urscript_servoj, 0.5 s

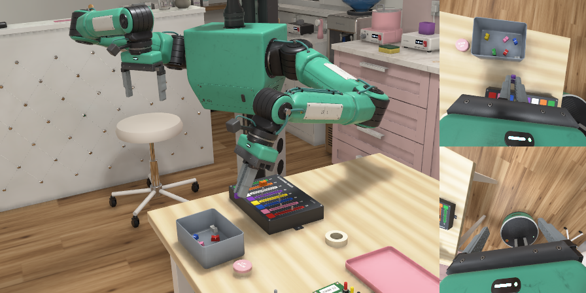R joints 113 16 -91 85 -69 97 -110, 578 -1 1046, 0 0 -100, 0 -100 0, 110. L joints 74 52 -60 78 82 -79 -13, 741 389 894, 36 -24 -90, -58 -82 -1, 10. Torso joints 497. Camera 1659 914 1414, -79 -50 -36, -51 86 -6
servoj([1.9669, 0.2783, -1.5935, 1.4822, -1.1994, 1.6882, -1.9197]) # right
rq_move(0) # right
servoj([1.2978, 0.9103, -1.0525, 1.3687, 1.4314, -1.3874, -0.2295]) # left
rq_move(233) # left
set_torso([0.497])

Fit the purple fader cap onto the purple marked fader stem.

servoj([1.9659, 0.2778, -1.5942, 1.4799, -1.2002, 1.6882, -1.9219]) # right
servoj([1.1533, 1.1559, -1.0052, 1.7358, 1.4705, -1.3275, -0.1002]) # left
rq_move(255) # left
